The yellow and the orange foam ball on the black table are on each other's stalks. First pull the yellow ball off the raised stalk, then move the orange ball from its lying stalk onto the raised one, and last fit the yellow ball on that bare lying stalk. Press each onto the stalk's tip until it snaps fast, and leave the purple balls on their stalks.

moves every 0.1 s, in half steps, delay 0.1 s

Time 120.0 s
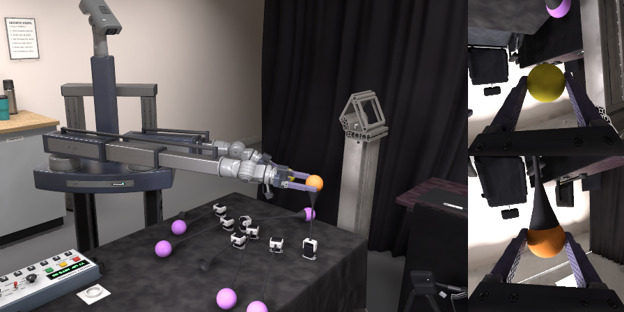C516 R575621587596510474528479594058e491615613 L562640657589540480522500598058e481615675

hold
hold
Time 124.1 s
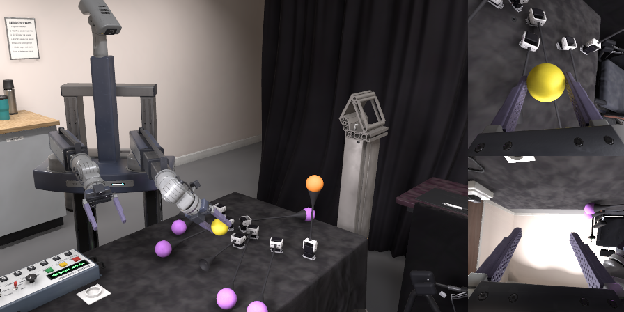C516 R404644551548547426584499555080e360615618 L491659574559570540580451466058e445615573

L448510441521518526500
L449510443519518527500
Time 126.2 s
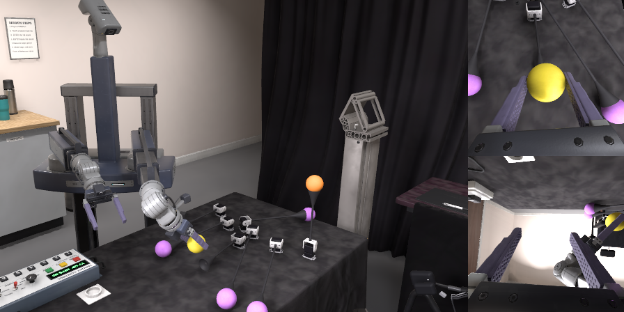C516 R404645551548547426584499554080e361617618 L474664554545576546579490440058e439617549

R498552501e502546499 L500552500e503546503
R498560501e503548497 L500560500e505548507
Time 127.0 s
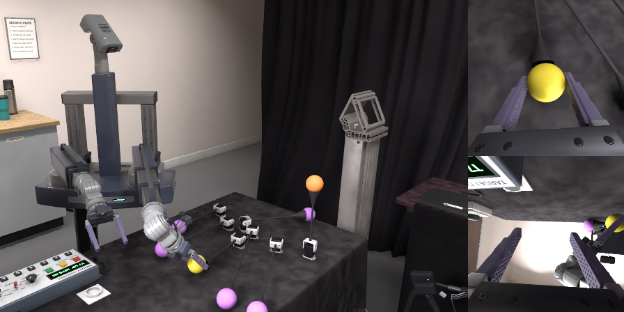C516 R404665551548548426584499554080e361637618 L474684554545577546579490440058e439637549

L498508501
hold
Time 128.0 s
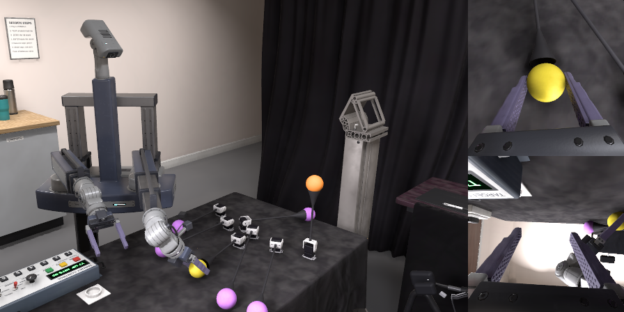C516 R404668551548547426584499554080e361638618 L475686555545577546579489440058e440638551

L506500510
L506500509
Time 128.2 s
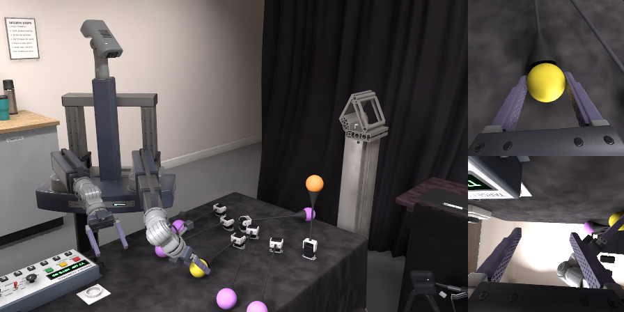C516 R404668551548547426584499554080e361638618 L476687556545577546579489440058e441638552

L506500509500500500500
L504500509
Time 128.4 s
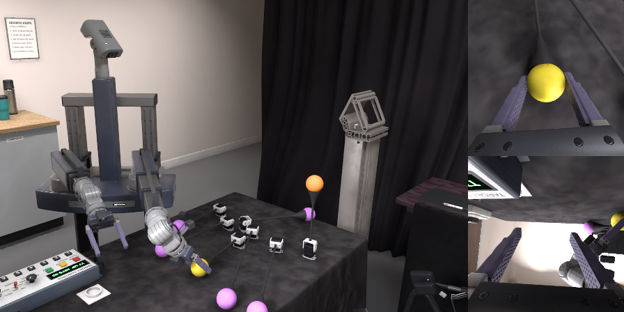C516 R404668551548547426584499554080e361638618 L476687557545577545579489440058e441638553

L503498507
L503498507500500500500
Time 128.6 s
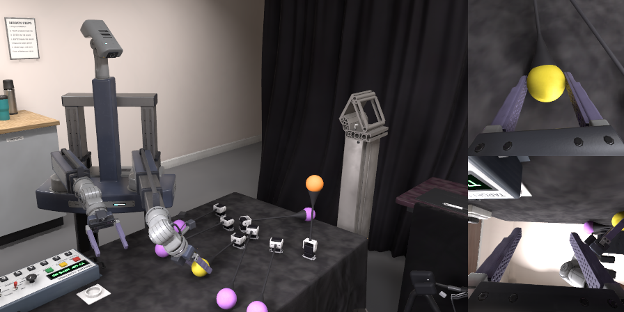C516 R404668551548547426584499554080e361638618 L476687557545577545579489440058e441638554

hold
L498496501
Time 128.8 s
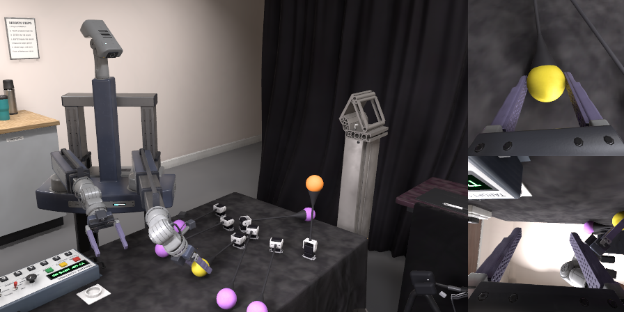C516 R404668551548547426584499554080e361638618 L476687557544578545579489440058e441638554

hold
hold
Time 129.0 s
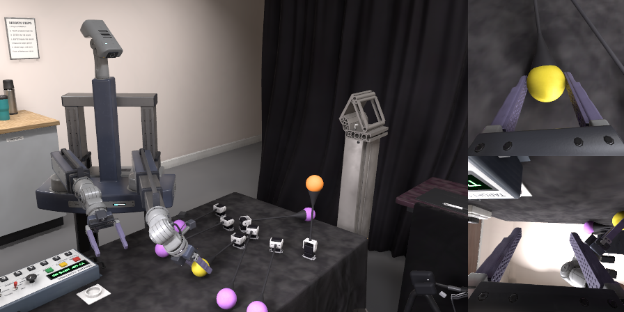C516 R404668551548547426584499554080e361638618 L476687557545578545579489440058e441638554

hold
L500496500
hold
L500496500500500500522
hold
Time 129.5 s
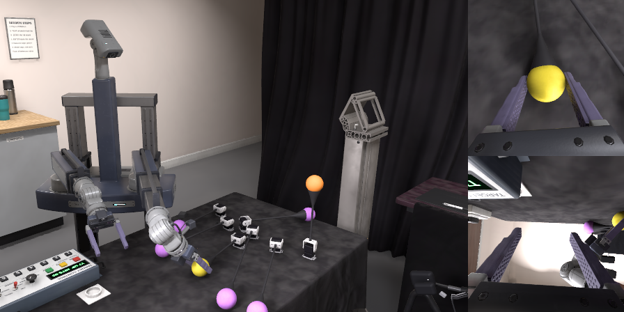C516 R404668551548547426584499554080e361638618 L476687557545577545579489440058e441638553

hold
hold
hold
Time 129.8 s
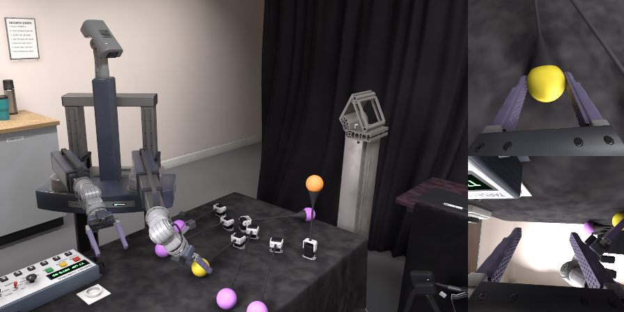C516 R404668551548547426584499554080e361638618 L476687557545577545579489440063e441638553

hold
L498498501500500500500
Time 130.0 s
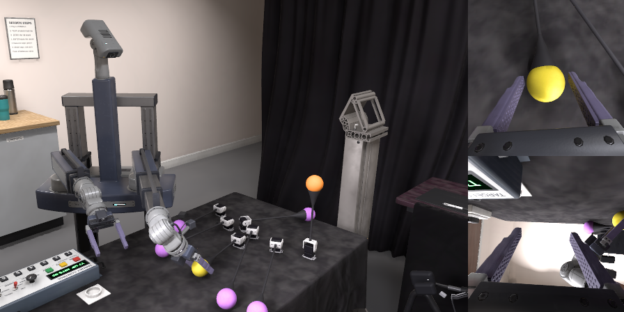C516 R404668551548547426584499554080e361638618 L476687557545577545579489440080e441638553

hold
hold
hold
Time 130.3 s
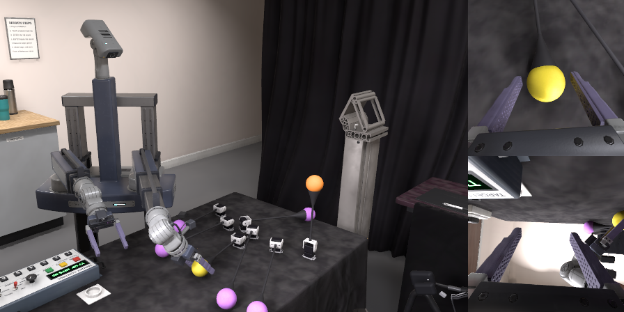C516 R404668551548547426584499554080e361638618 L476687557545577545579490440080e441638553

R500494500 L500494500
R500484500e500486500 L500482500e500486500
R498468501e500470500 L501468502e500470500
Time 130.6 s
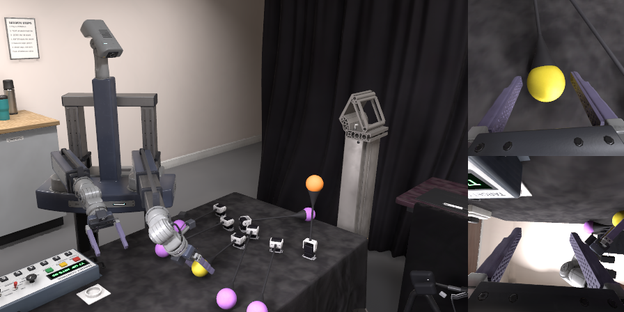C516 R405667551548547426584499554080e361637618 L476686557545577545579490440080e441637553

R498452501e499460503 L499452503e497460499
R498442501e497454503 L498442501e496454495
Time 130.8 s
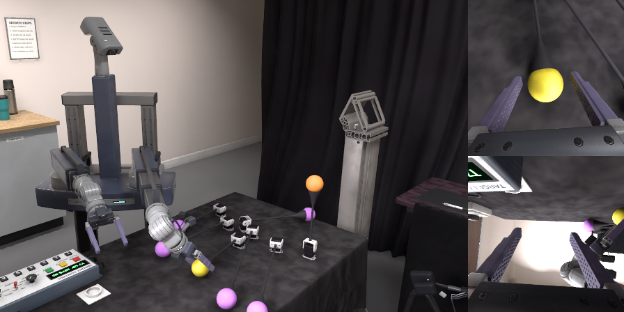C516 R404662551548546426584499554080e361633618 L476682557545577545579490440080e441633554

R500436500e498452505 L498436501e495452493
R498440501e499452503 L500438500e496452495
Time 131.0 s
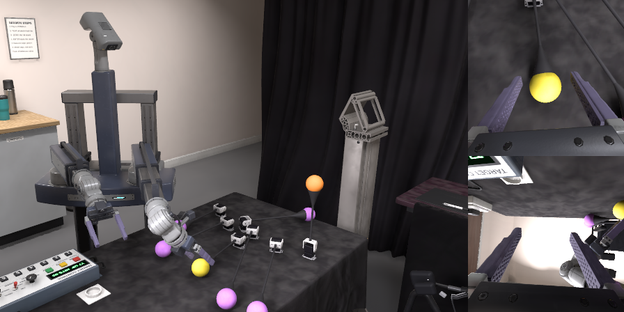C516 R404656551549545425584499554080e360628619 L476676557545576546579489440080e441628553

R498444501e499454503 L500442500e499454498
R498448501e500454500 L500446500e500454500
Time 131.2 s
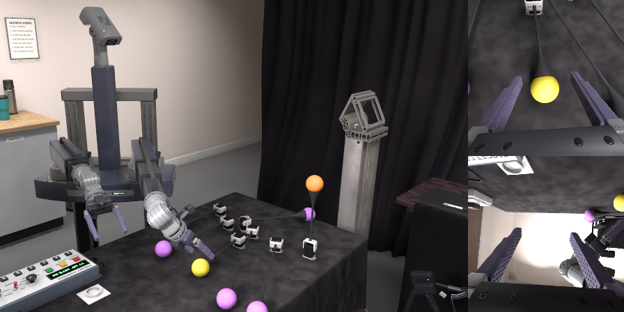C516 R404651551549545425584499554080e360623619 L476671557546576546579489439080e441623553

R500446500e500454500 L498444501e500454500
R500448500e500454500 L498444501e500454500
